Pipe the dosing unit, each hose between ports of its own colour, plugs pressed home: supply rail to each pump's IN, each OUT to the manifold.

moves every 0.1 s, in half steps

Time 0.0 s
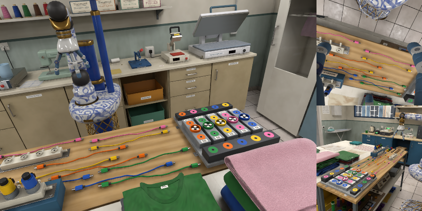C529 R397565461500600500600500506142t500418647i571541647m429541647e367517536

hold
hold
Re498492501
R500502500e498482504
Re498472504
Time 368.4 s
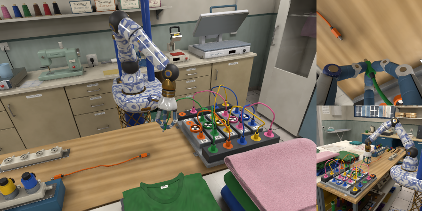C529 R500628430487598486583519552009t500488642i512506643m489506643e456518478

R518482540520552483500
R524486558511554488500
R533490575503556492500
R534492582500558494500i466483469
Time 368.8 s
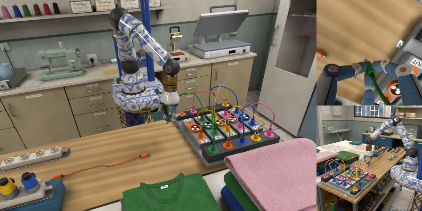C529 R506625443493600495598508516009t500488642i512506643m489506643e456515482

R534494582500558494500
R534494582500558494500
R534494582500558494500
R534492582500558494500
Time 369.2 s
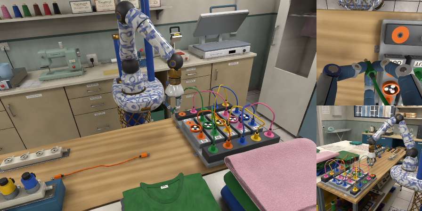C529 R513624460495600497597504475009t500488642i512506643m489506643e462509491

R534492582500558494500
R534494582502558496500
R535494580503558495500
R536494578503558495500
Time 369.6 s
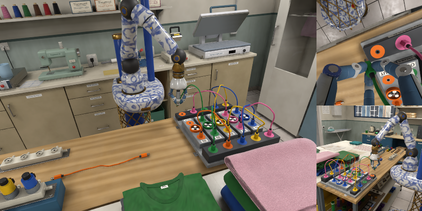C529 R521623478499600499578501437009t500488642i512506643m489506643e466506501

R545494567502560496500
R554496556502560499500
R564498543502560499500t500523485m534483468
R569500533502560499500
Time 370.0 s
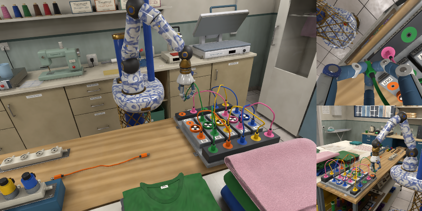C529 R533622489500600500544500410009t500487642i512506643m489506643e473506505

R570500529500558500500
R572500525497558500500
R568502515492554499500e550520499
R562504504484550500500i465484468
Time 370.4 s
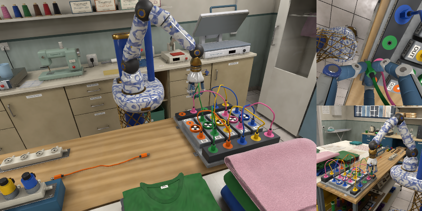C529 R547623493499600496506497400009t500487642i512506643m489506643e483509505

R556506488473546502500
R550508478463540506500
R543514473460532506500
R533520474463526503500
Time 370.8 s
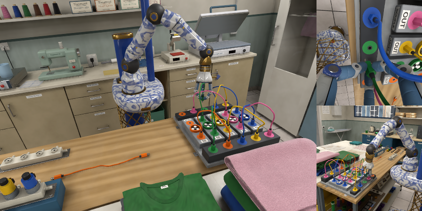C529 R557625488491596474480473406009t500488642i512507643m489506643e496515510

R520526483476516500500
R509532492487508501500
R502528496494502500500t500526482i467481470m533481469
R500520497
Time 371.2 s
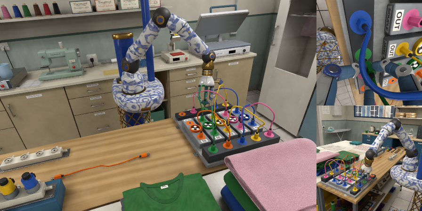C529 R559631486490594466474465410009t500488642i512506643m489506643e504519512

R498510501
hold
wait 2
R500502500
R502506499501500502500
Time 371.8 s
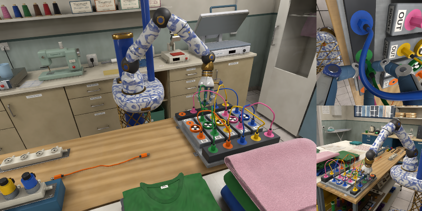C529 R559631486490594466474465410009t500488642i512506643m489506643e504520512

R502512499503500500500
R502514499503500500500
R500514500
R500512500
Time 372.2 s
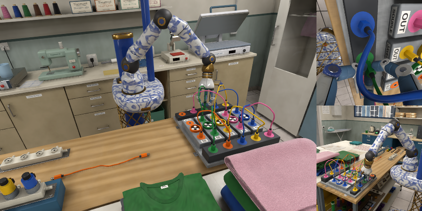C529 R559634486490594468474466410009t500488642i512506643m489506643e506521511

R500510500
R500506500
R500504500
hold
hold
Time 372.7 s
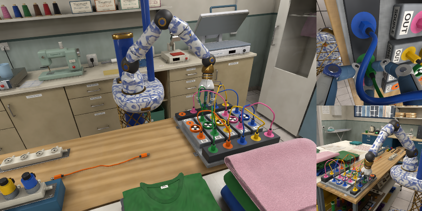C529 R559635486490594468474466410009t500488642i512506643m489506643e506521511

R500506500
R500510500
R499514498
R499518498
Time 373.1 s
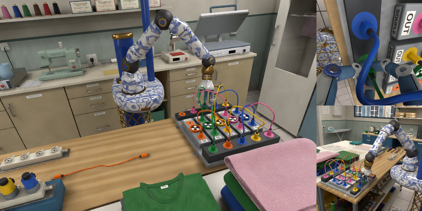C529 R559637486490594468474466410009t500488642i512507643m489506643e507522511

R499520498503500500500
R499524498507500499500
R500528497513500497500
R499530496517500496500
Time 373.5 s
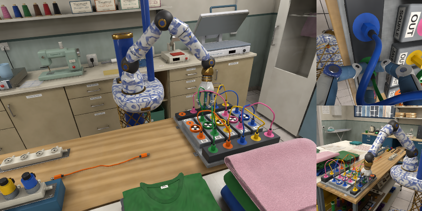C529 R559638486492596473474472408009t500489642i511507642m489506642e507523509

R499526496517500496500
R499528496513500497500
hold
hold
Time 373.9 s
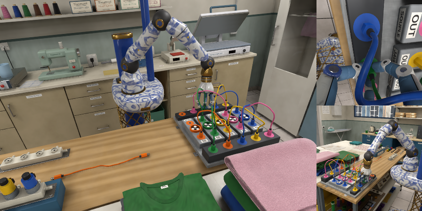C529 R559639486495598479473478406008t500489642i511507642m489506642e504522505

R500524497
R499518498
R499512498
R499504498
R499500498
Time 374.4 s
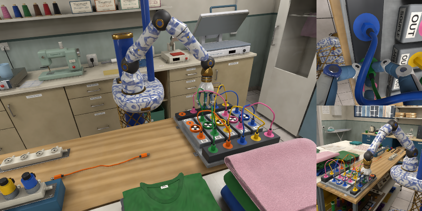C529 R559638486494598479473479406009t500488642i511507642m489506642e504522505

R500498500501500502500
hold
hold
R500500500500494500500
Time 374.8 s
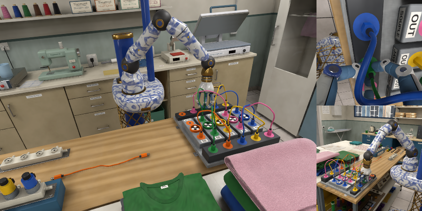C529 R559638486494598480473479406009t500488642i511506642m489505642e504522505

R500500500500488500500
R500500500500478500500
R500500500501472502500
R500500500501476502500
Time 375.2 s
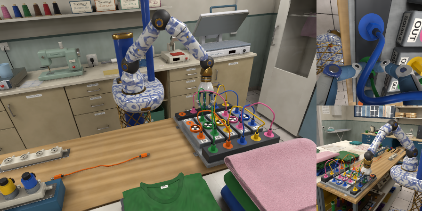C529 R559638486496598479487479403009t500488642i510507642m488504642e503521505

R499500498500482500500e491498489
hold
hold
R498500501
hold
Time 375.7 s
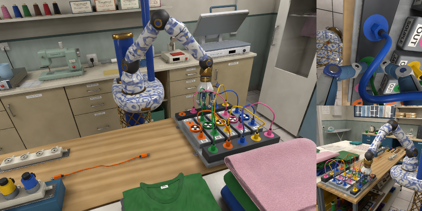C529 R559638486498598479494479402009t500488643i510508642m488504642e502521503

hold
hold
R499500498500494500500
R497500500500486500500
R497500500500478500500
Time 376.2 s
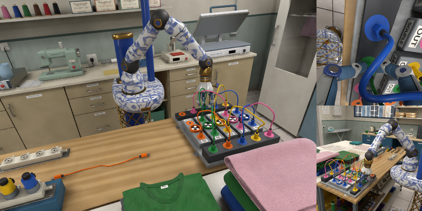C529 R559638486499598479498479402009t500488643i510508642m488504642e501521503

R497500500501472502500
R497500500501474502500
R499500498500482500500
hold
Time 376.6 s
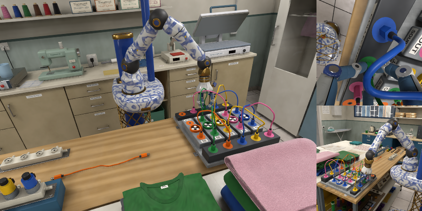C529 R559638486502598479514479403009t500488643i509508642m488504642e500520502

R500500500500496500500
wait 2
Ri469480471m535484470
Rt500518489i477484482m527488481
Rt500501499i496495497m508499497
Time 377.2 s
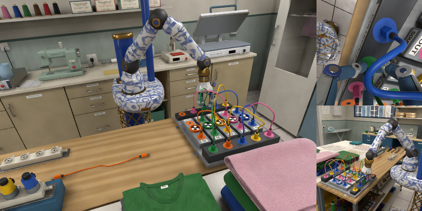C529 R559638486503598479516479404010t500487643i510508642m487504643e500520502

R500500500500500500500t500488504i511504504m492508504
Rt500486504i514506504m490510504
Rt500486503i514506504m489511503
Rt500491502i511505502m494504501
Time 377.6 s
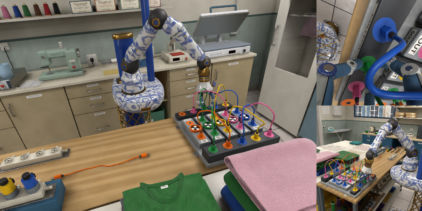C529 R559638486503598479516479403035t500477645i523513647m478514646e499520502

Rt500492502m498501500
R498502501i504501501
R500494503t500493503i501500501m501499500
R500484506t500493503i499499501
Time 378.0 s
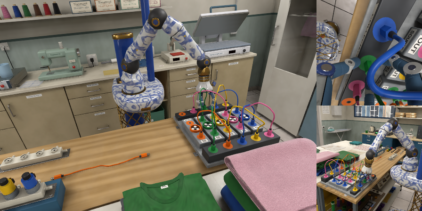C529 R559637486503598479516479403042t500471647i528515648m477513646e499519502

R499466511501500502500i497499500
R497452518506500500500t500502499i497499499
R495446531514500501500t500504499i497499499
R493446541521500503500t500504499i497499499
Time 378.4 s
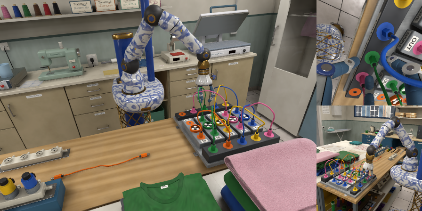C529 R558627491502599486516486402039t500472647i525514647m478513646e494515503

R493440543524500503500
R494432539524500503500
R497418527517500504500
R501404513510500502500
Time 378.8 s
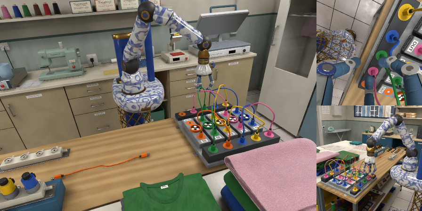C529 R557612499500600499516499401037t500474647i523514647m478513646e487511504

R501398504
R498404501
R499426498
R500452497
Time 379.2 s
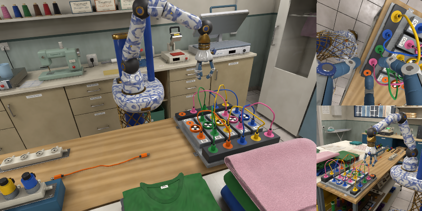C529 R557594499501600500516500401037t500474647i523514647m478513646e480507509

R502476499
hold
hold
hold
hold
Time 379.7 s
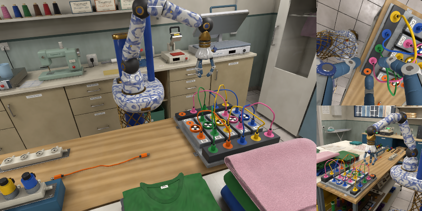C529 R557592499500600500516500401037t500474647i523514647m478513646e480506509

R497502500
R497506500500500503500e507500508
R498510501501500504500e514498519
R500510503501500504500e516498531
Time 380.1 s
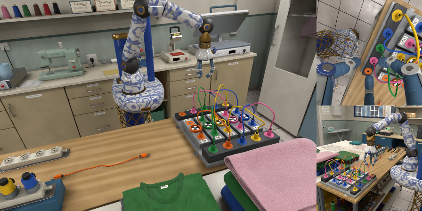C529 R557594499498600501516501401037t500474647i523514647m478513646e481506511

Re513496536
Re509496537
R500494497499500498500e506494537
R500490497497500497500e502494533
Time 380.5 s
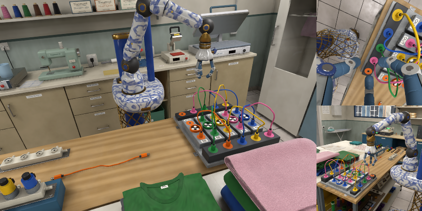C529 R557594499498600501516501401037t500474647i523514647m478513646e483506519

R502488499499500496500e498496525
Re499498514
hold
hold
R500498500
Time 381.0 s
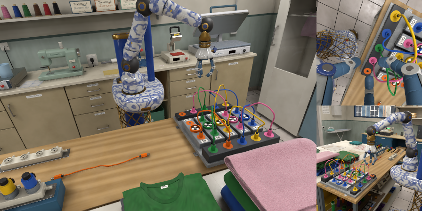C529 R557593499500600500516500401037t500474647i523514647m478513646e483505522

hold
R499500498t500503500i498499500m502499500
R488500489t500504499i496497499m504498499
R476500476500496497500t500512495i485491493m514492493
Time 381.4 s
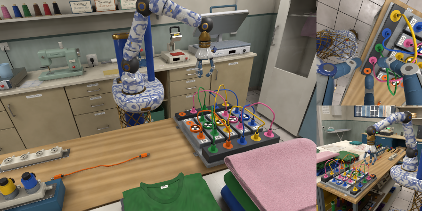C529 R556592498500600500516500401033t500476647i521513647m479512646e483505522

R455498454502492496500t500502499i498499499m502499499
R435498437502488496500t500508497i491495496m508495496
R424498425500486494500t500495503i506504504m494504504
R421500421500486494500i505503503
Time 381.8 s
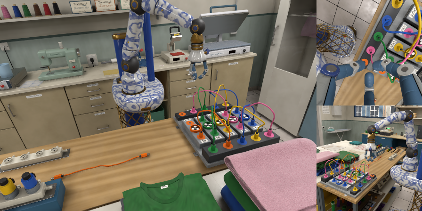C529 R544592486504600501524500403016t500483644i514508644m486508643e474502521

R421500421500486494500
R421500421499486496500m497501501
R419506422499484496500t500499500
R420516423499484496500
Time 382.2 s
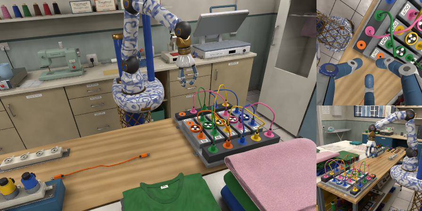C529 R528593470508600502534499406029t500477647i519511646m480511647e467501519

R424530425500484494500
R429540427499484496500
R430546428499484496500
R428548430499484496500
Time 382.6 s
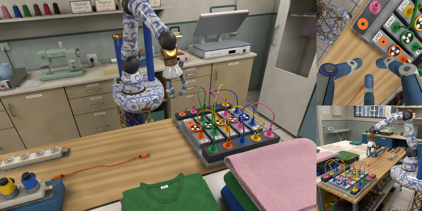C529 R513600454512599503545498411030t500477647i519511647m480511647e467502514

R427550428499484496500
R427550428498484494500
R428550430499484493500
R430550431499486493500
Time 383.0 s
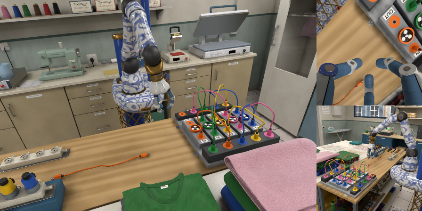C529 R498611439516599505555495417030t500477647i519511647m480511647e468506502

R430550431498486494500
R428550430496484493500e494534431
R428550430496484493500e487540430
R430550428496484495500
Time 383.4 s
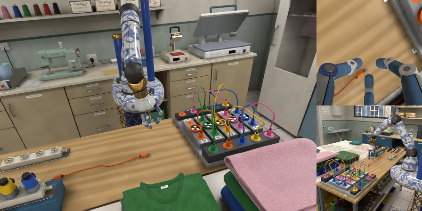C529 R483622425520598506563492423030t500477647i519511647m480511647e466513487

R435550434496486495500
R443552444498488494500
R460556460497492497500
R478560477499494498500
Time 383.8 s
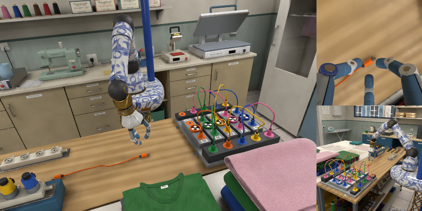C529 R471633413523597507570489429030t500477647i519511647m480511647e460523473

R491550492
R496534498
R500516500
hold
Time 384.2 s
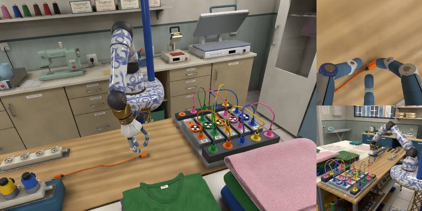C529 R470641411523597507570488430030t500477647i519511647m480511647e460527469

hold
hold
hold
R505506496
R508512491
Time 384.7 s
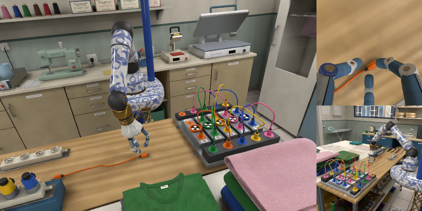C529 R471642411523597507570488430030t500477647i519511647m480511647e460528469

R512522484497500500500
R514530480
R511530485
R506526489
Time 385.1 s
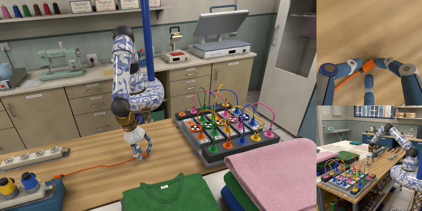C529 R473647408523597506570487430030t500477647i519511647m480511647e461532465

R503518495
R502512499t500503500i498499500m502499500
R498508501t500505500i499500500m504498500
R497506500t500505500i499500500m504498500
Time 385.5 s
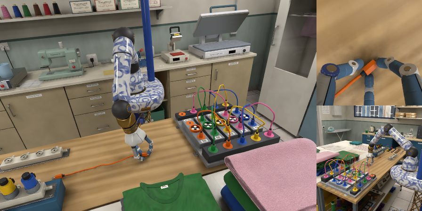C529 R474649407523597506570487430027t500481647i520512647m482510647e461534464

R496506498t500505500m504498500
Rt500501499i498498499m501500499
R496506498i497498499m501499499
R496506498
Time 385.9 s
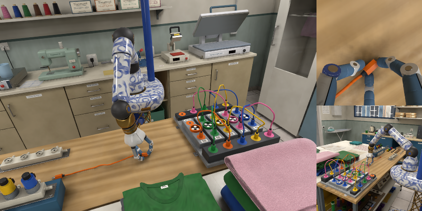C529 R473649407524597506570487430025t500482646i522512646m485509646e460534464

hold
hold
R497506500500500500500
R494506500502500499500
R494506500504500489500
